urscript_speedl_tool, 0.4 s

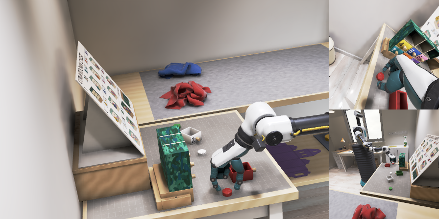R 92 743 1133, 1 100 0, -100 1 6, 22, tips 15 21 125, 15 72 126, 6 43 74, -10 40 66, -21 39 60. Base. Camera 772, -5 40 92, 99 11 0

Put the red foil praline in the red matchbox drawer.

speedl(in_tool([-0.002, 0.001, 0.023, 0.00, 0.00, 0.00]), a=5)
rq_move(197)
set_thumb([0.000, 0.000, 0.000])
set_index([0.000, 0.000, 0.000])
set_middle([0.000, 0.000, 0.000])
set_ring([0.000, 0.000, 0.000])
set_little([0.000, 0.000, 0.000])
set_base([0.000, 0.000, 0.000])
